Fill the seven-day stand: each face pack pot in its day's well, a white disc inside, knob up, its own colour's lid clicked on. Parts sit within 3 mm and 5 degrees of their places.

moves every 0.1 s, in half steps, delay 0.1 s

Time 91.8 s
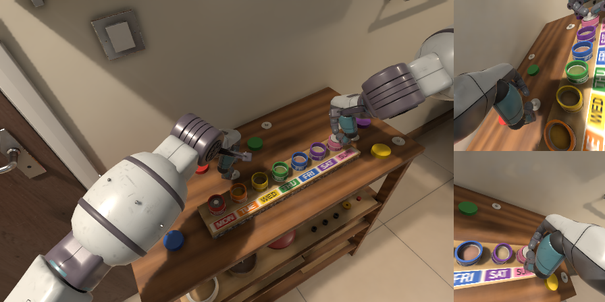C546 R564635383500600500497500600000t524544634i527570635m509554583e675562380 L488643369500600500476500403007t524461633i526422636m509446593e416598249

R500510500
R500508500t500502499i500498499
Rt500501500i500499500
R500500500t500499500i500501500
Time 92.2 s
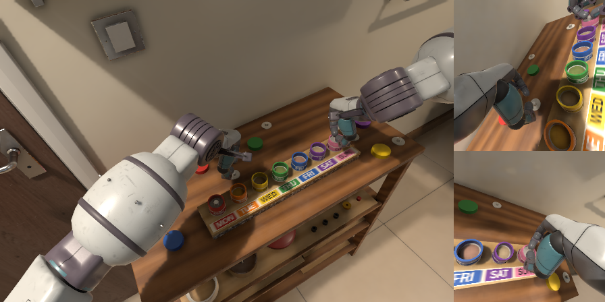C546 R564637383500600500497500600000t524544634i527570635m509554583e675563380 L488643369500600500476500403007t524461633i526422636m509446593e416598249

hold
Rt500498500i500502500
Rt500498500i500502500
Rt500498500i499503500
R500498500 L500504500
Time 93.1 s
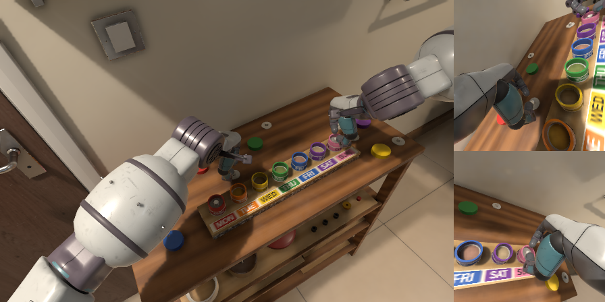C546 R564634383500600500497500600007t524539634i526577635m509554589e675562380 L488646369500600500476500403007t524461633i526422636m509446593e416599249

R511478528 L500520500
R520492549m500500502 L500514500t500497500i500504500
R527510568e541510482 L502508500t500495500i500506500
R532526579m500500501e543516481
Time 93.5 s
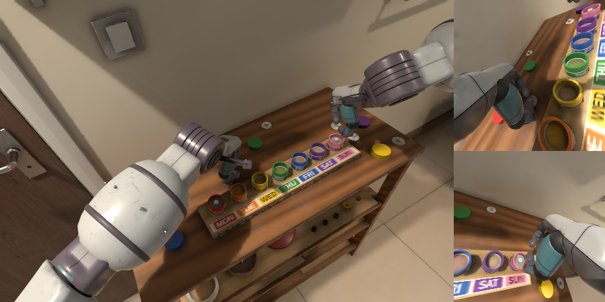C546 R567632392500600500497500600007t524539634i526578635m509554592e681563377 L488650369500600500476500403003t524459633i526425636m509446593e416601249

R533532583e539520482 L500502500t500497500i501506500
R531534575e532522486 Lt500497500i501506500
R526530566e524520488 Lt500497500i501506500
R518528547e517512494 Lt500500499i500501498
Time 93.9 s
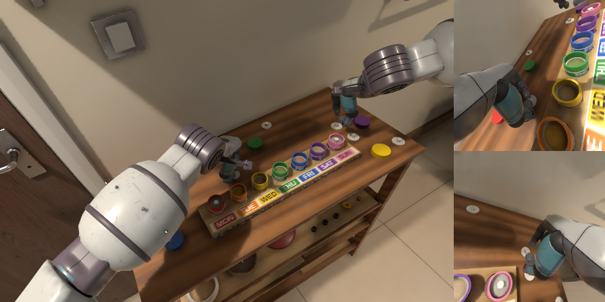C546 R573638407500600499497501600007t524539634i526578635m509554592e687566374 L488649369500600500476500403000t524456634i527431637m509446593e416600249

R511526526 Lt501498498i500502497m500500498
R503520512 L500500500m500501496
R501514504 L500496500t501497499i501504499
R500508500 L500490500t501496499m500500496
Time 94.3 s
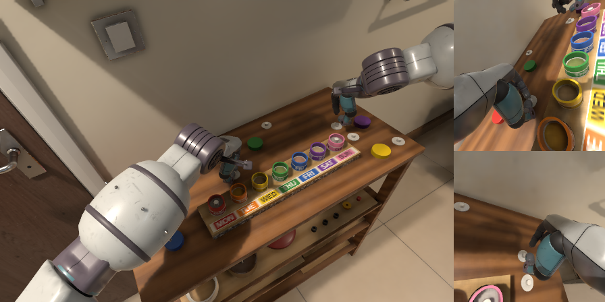C546 R574643411500600500497500600007t524539634i526578635m509554592e688568374 L488649369500600500476500403000t524456633i527431635m509447590e416600249

L500484498t500497499i500503499m500500496
L501470494i500502499m500500496
R500500500 L501454487500498500500m500500497
L504442474500496500500m500499498e492470483
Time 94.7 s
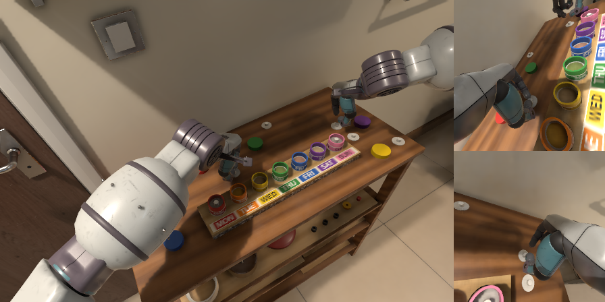C546 R574643411500600500497500600007t524539634i526578635m509554592e688568374 L488644368500600500476500403000t524456633i527431636m509446585e416598248

L506444457500494500500e491470473
L509450442500494500500e491472463
L508460432498492500500e489478453
L508468430498492500500t501496498i501503498m500500499e490480451
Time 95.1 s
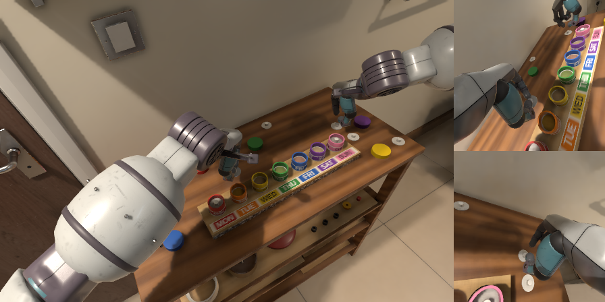C546 R574643411500600500497500600007t524539634i526578635m509554592e688568374 L489633357500600501481501402000t524456633i527431636m509445584e414592241

L509478434498494500500i501504498m500499497e493484454
L508490447500496498500t501495498
L505502468i501505498m500499497
L503510485t501494497
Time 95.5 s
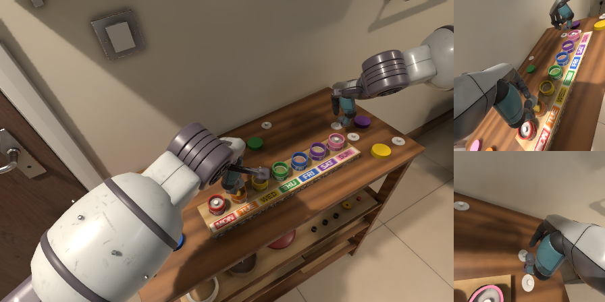C546 R574643411500600500497500600007t524539634i526578635m509554592e688568374 L491631346500600501484501401000t524456633i528431636m509444581e413590232

L501512496498500500500t500496498i500503498m500500498
Lt500498499i500502499m500501500
L500504500m500501502
Lm500501503
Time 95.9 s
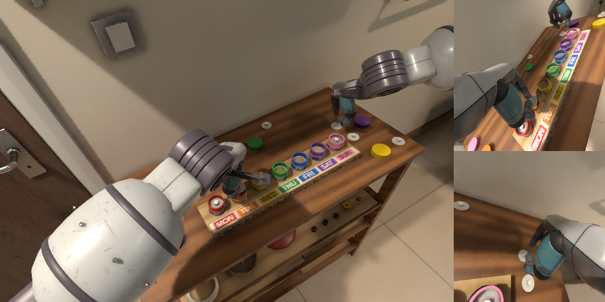C546 R574643411500600500497500600007t524539634i526578635m509554592e688568374 L491632345500600500484500401000t524456633i527431636m509445580e413591232

Lm500500503
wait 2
L498500500
L496502501
L496504501
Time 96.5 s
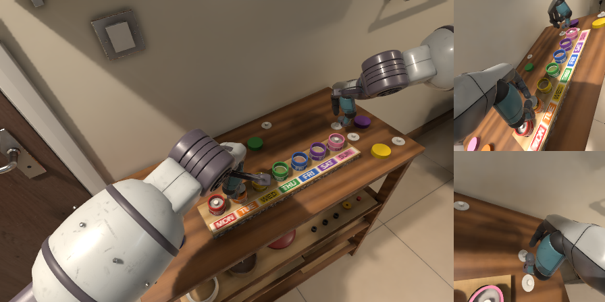C546 R574643411500600500497500600007t524539634i526578635m509554592e688568374 L491632345500600500484500401000t524456633i527431636m509445583e413591231

L498508500
L498510500
L500510500
L500510500
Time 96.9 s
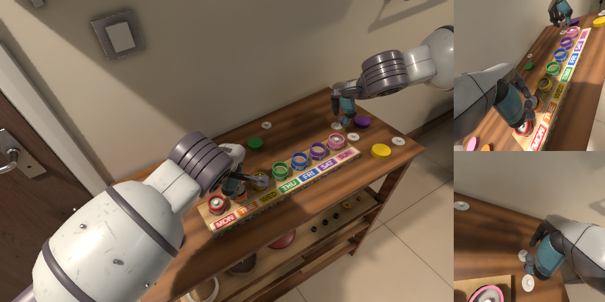C546 R574643411500600500497500600007t524539634i526578635m509554592e688568374 L490634346500600500484500401000t524456633i527431636m509445583e413592231

L500512500
L500512500
L500510500
L500506500t500499499i500501499
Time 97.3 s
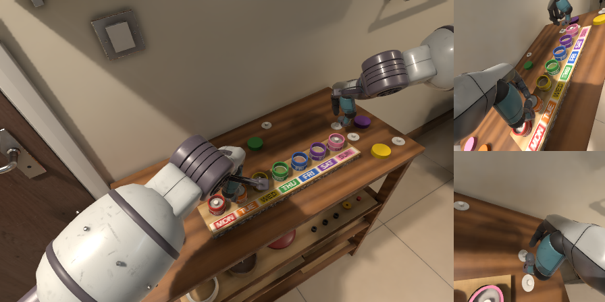C546 R574643411500600500497500600007t524539634i526578635m509554592e688568374 L490636345500600500484500401000t524456633i527431636m509445583e413593231

Lt500499500i500501500
Lt500501500i500499500
hold
Lt500502500i500498500
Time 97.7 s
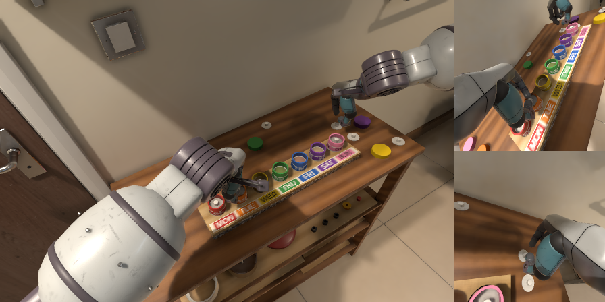C546 R574643411500600500497500600007t524539634i526578635m509554592e688568374 L490637346500600500484500401000t524456633i527431636m509445583e413593231

Lt500503500i499495500m500501504
Lt500502500m500501505
Lt500501500m500500504
Lt500499500
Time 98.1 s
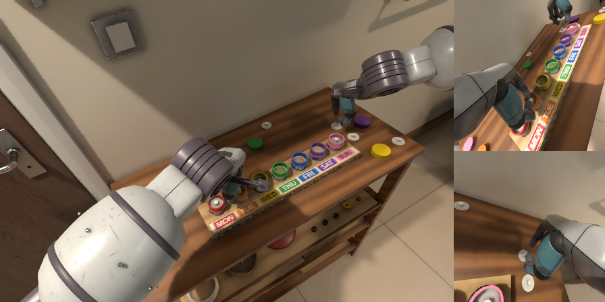C546 R574643411500600500497500600007t524539634i526578635m509554592e688568374 L490637345500600500484500401003t524459633i527426636m509446587e413593231

R500502500 Lt501500500i500498500
R500508500 L500496500t500503500i500496500m500500502
R500514500 L500492500t500503500m500500503
R500520500 L500482500m500500504
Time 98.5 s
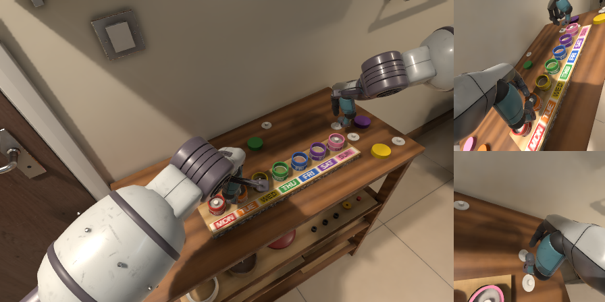C546 R574644411500600500497500600007t524539634i526578635m509554592e688569374 L490636345500600500484500401006t524461633i527422636m509446590e413593231

R500526500 L500474500
R500524500 L496468499
R500516500t500502500i500498500 L490468494m500500501
R500510500t501505500i501495500 L481472490
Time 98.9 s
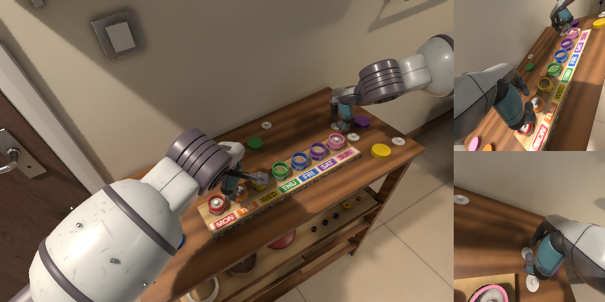C546 R574649411500600500497500600006t524539634i526577635m509554592e687571375 L489630345500600500484500401007t524461633i527422636m509446592e413591230

Ri501495500 L474480486e497482470
Rt500504500i501495500 L472488486e499484469
R500500500t500503500i501495500 L476492487
Rt499503500i500495500 L488494493
